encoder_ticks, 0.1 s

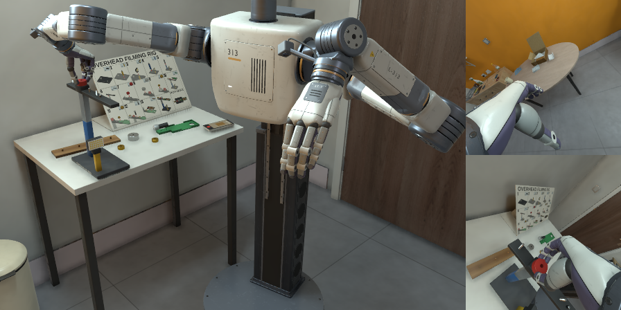R joints 108 16 95 101 -142 -63 74, 160 -655 311, 0 0 -100, -100 -8 0, 25, tips 15 27 124, 23 68 125, 5 67 125, -10 40 62, -21 40 56. L joints 69 64 -33 112 70 -99 35, 520 347 433, 0 0 -100, -100 0 0, 96, tips 15 12 123, 21 -106 124, 4 -106 125, -13 -107 122, -28 -104 102. Torso joints 713. Base. Camera 1275 678 841, -76 -48 -45, -54 84 0
3276,2232,3125,3197,437,1335,2885,25,15,27,124,23,68,125,5,67,125,-10,40,62,-21,40,56,2827,2778,1668,3323,2844,924,2441,96,15,12,123,21,-106,124,4,-106,125,-13,-107,122,-28,-104,102,713,0,0,2048

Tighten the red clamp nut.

3262,2248,3118,3172,440,1286,2929,11,20,65,108,21,49,119,5,50,118,-10,40,59,-20,41,55,2828,2778,1668,3323,2844,924,2442,96,15,12,123,21,-106,124,4,-106,125,-13,-107,122,-28,-104,102,713,0,0,2048
